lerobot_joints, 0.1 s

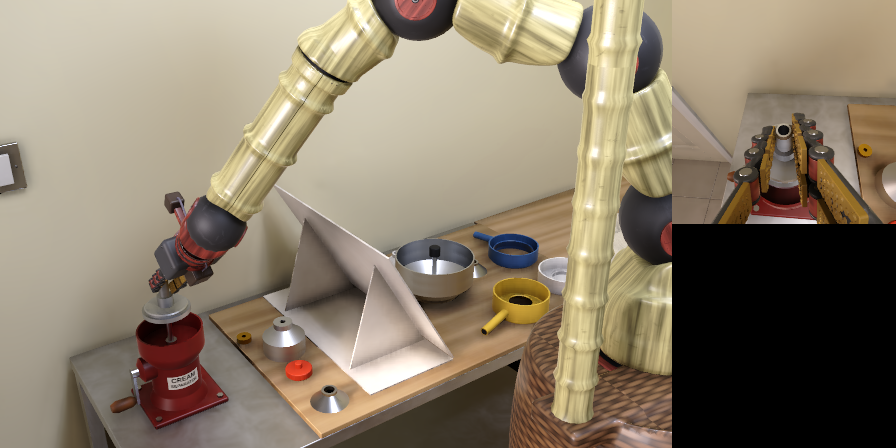R joints -54 26 35 82 -98 30 -51, 584 536 1027, 73 17 -66, 23 -97 0, 18. Torso joints 318. Camera -569 737 1656, 82 -37 -43, -43 -90 -3
{"j1.pos": -54.4, "j2.pos": 26.3, "j3.pos": 34.9, "j4.pos": 82.3, "j5.pos": -97.8, "j6.pos": 30.1, "j7.pos": -51.0, "grip.pos": 13, "t1.pos": 318.1}

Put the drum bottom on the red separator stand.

{"j1.pos": -54.4, "j2.pos": 27.9, "j3.pos": 37.2, "j4.pos": 80.2, "j5.pos": -101.1, "j6.pos": 30.5, "j7.pos": -47.2, "grip.pos": 0, "t1.pos": 318.1}
